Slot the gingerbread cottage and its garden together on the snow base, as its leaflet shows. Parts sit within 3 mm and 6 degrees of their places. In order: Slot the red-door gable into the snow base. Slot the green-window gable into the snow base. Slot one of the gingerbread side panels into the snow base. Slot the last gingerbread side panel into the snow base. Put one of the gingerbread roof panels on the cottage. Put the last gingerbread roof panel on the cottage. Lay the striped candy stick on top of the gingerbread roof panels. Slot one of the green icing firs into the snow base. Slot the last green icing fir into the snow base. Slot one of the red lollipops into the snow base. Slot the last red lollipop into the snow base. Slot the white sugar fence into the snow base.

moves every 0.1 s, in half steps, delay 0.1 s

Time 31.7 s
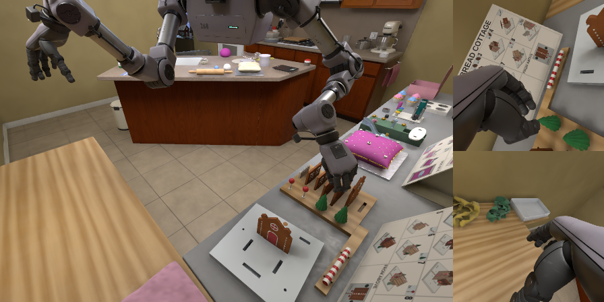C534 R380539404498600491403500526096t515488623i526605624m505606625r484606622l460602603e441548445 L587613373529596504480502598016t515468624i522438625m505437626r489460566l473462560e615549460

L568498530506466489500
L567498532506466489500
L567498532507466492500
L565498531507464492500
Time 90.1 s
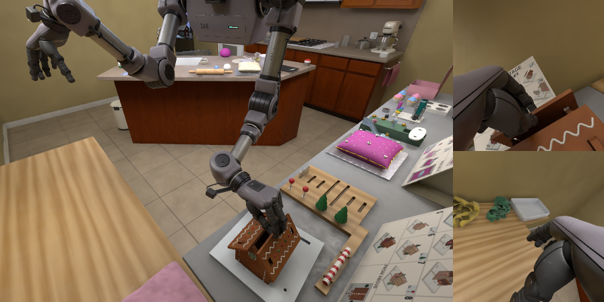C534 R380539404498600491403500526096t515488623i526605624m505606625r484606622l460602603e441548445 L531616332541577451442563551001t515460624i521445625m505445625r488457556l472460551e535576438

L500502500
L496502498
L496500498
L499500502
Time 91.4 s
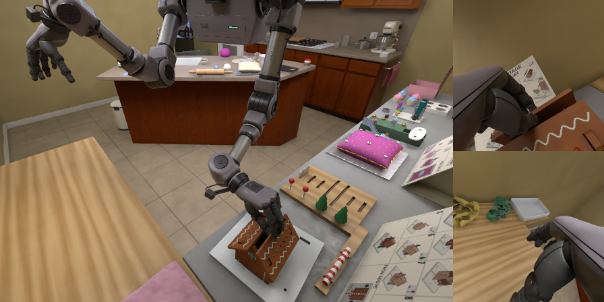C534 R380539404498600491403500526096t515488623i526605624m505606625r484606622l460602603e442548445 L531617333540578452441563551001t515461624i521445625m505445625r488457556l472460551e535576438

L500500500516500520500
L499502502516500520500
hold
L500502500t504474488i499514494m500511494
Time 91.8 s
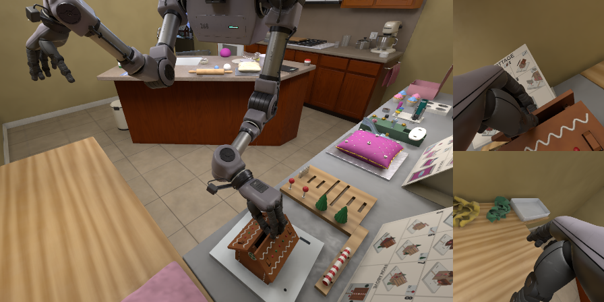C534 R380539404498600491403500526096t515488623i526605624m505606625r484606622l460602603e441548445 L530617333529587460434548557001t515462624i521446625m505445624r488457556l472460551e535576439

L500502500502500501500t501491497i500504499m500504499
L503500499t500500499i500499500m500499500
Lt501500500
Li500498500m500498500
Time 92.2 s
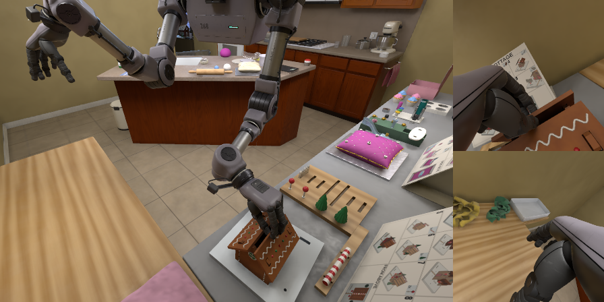C534 R380539404498600491403500526096t515488623i526605624m505606625r484606622l460602603e441548445 L530617333529588461434547558004t515464625i521445625m505445624r488457556l472460551e535576439

L500498500t500499500
L497496501t500501499i500497500m500497500
L496492503
L496490503t500502499
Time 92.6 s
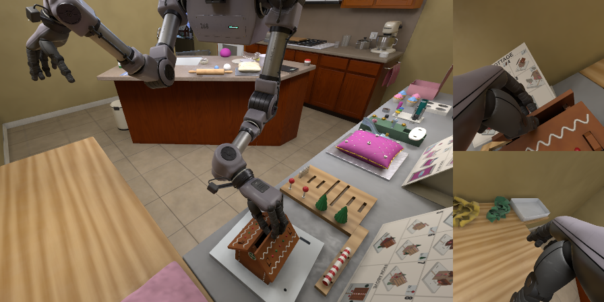C534 R380539404498600491403500526096t515488623i526605624m505606625r484606622l460602603e441548445 L530617333529588461434547558007t515464624i521442625m505442624r488457556l472460551e535576439

L496492503t500501500i500501500m500500501
L496494503i500501500r500501502l500501502
L499492502i500500501r500502505l500501504
L500490500i500499500l500501504
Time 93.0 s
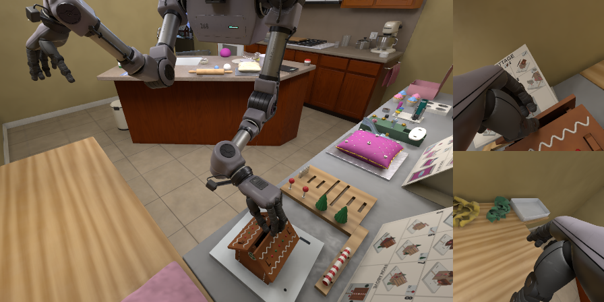C534 R380539404498600491403500526096t515488623i526605624m505606625r484606622l460602603e441548445 L530615334529588461434547558009t515466624i521442625m505441625r488458557l472461552e535576440

L502488496r500501505l500501504
L505486496m500499500r500501505l500501504
L511484492
L512486491r500500503l500501503
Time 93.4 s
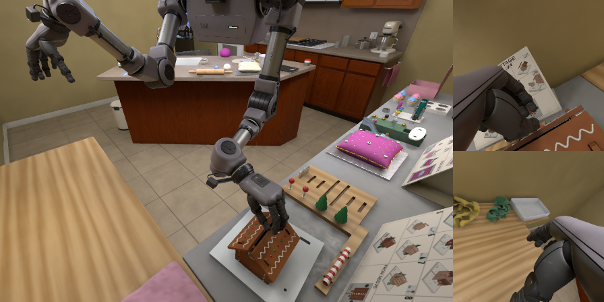C534 R380539404498600491403500526096t515488623i526605624m505606625r484606622l460602603e441548445 L530612333528588461434547558009t515466624i521441625m505441625r489460563l473462557e535576440

L508490493r500500502
hold
L500500500
hold
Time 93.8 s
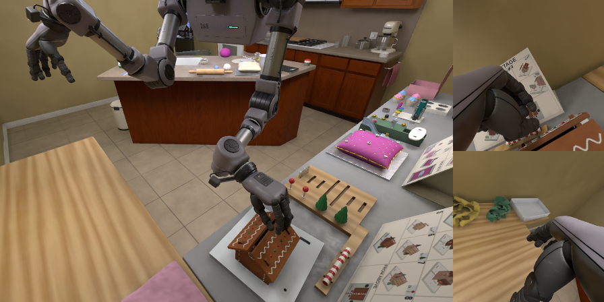C534 R380539404498600491403500526096t515488623i526605624m505606625r484606622l460602603e441548445 L532611332528588461434547558010t515466624i522441625m505441625r489460566l473463559e536576439

L503500499
L514498496504500502500
L532500492507502504500
L554514489511502509500
L574532490517504511500t500502500i500497500m500498500
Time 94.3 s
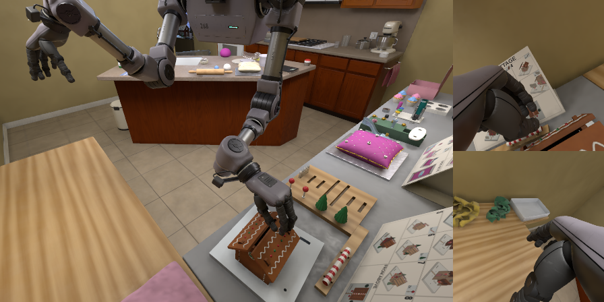C534 R380539404498600491403500526096t515488623i526605624m505606625r484606622l460602603e441548445 L535610331527589463433545559010t515466624i522441625m505441625r489460566l473463559e538576438

L584542492520506513500t500506500i501494500m500494500
L589546492522506514500t500508500i501492500m500492500
L588546494522504514500
L589548492522504514500
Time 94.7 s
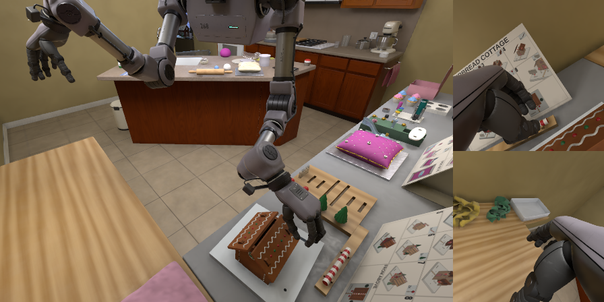C534 R380539404498600491403500526096t515488623i526605624m505606625r484606622l460602603e441548445 L552619330517595476432529567019t515470624i522436625m505436625r489460566l473463559e554576435

L588550494522506514500
L584550493520506513500
L569544495517504511500
L555538496514502508500
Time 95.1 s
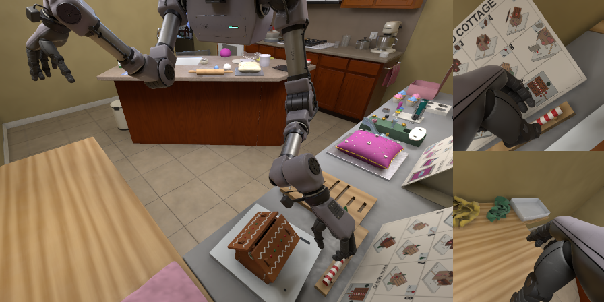C534 R380539404498600491403500526096t515488623i526605624m505606625r484606622l460602603e441548445 L571631328506599491433511573026t515474624i522433625m505432625r489460566l473463559e569573430

L538532498511502506500
L522526498
L507516499502500501500
hold
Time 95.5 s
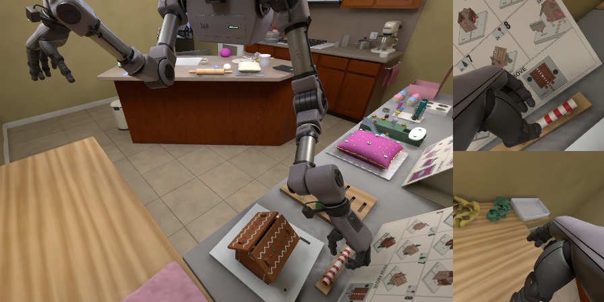C534 R380539404498600491403500526096t515488623i526605624m505606625r484606622l460602603e441548445 L579638328501600499434502575026t515474624i522433625m505432625r489460566l473463559e573570427

hold
L500500500500500500500
L499502502
L500512500
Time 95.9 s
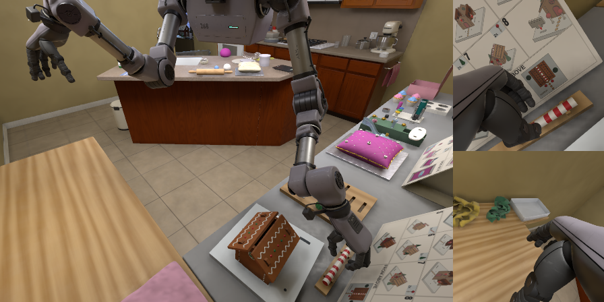C534 R380539404498600491403500526096t515488623i526605624m505606625r484606622l460602603e442548445 L579639328501600499434501575026t515474624i522433625m505432625r489460566l473463559e573570426

L500524500
L498530499
L498530499
L500524500
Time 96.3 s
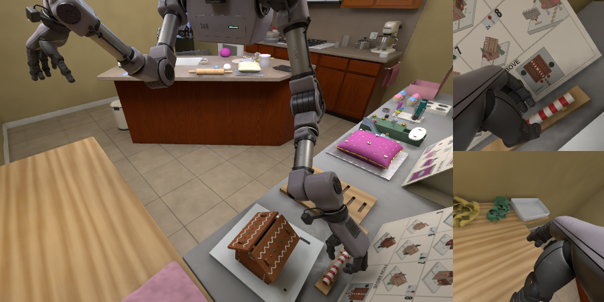C534 R380539404498600491403500526096t515488623i526605624m505606625r484606622l460602603e442548445 L579644328501600499434501575026t515474624i522433625m505432625r489460566l473463559e570570425

L500518500
hold
hold
hold
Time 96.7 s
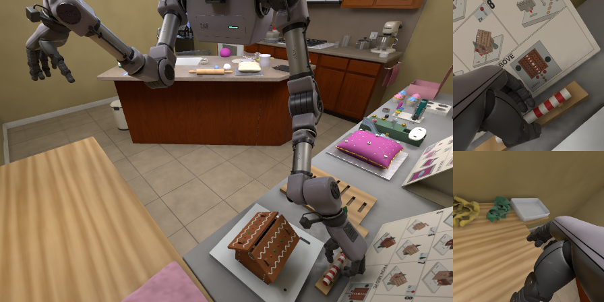C534 R380539404498600491403500526096t515488623i526605624m505606625r484606622l460602603e442548445 L579647328501600499434501575026t515474624i522433625m505432625r489460566l473463559e568570424

L501500503502500501500t500497500i500502500m500503500
Lt500495500i500504500m500505500
hold
Lt500496500i500504500m500501500
L500502500t500497500i500504500m500500499
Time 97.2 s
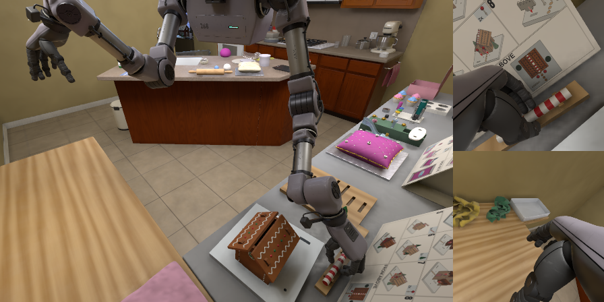C534 R380539404498600491403500526096t515488623i526605624m505606625r484606622l460602603e442548445 L579647328500600500434500575019t515470624i522436625m505435626r489460566l473463559e568570424

Lt500497500i500504500
Lt500496500i500499500
Lt501500500i500501500
Lt501495498i500503499m500502499r500500499l500500499
Lt501494498i500504499m500503499r500500497l500500498
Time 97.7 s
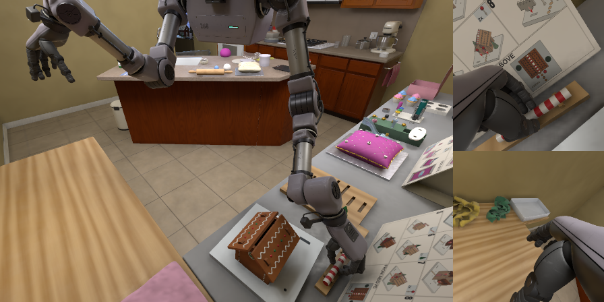C534 R380539404498600491403500526096t515488623i526605624m505606625r484606622l460602603e441548445 L579647328500600500434500575015t515467624i522438625m505435625r489460566l473463559e568570424

Ll500500497
Lr500500497
Lr500499498l500499498
Lr500499498
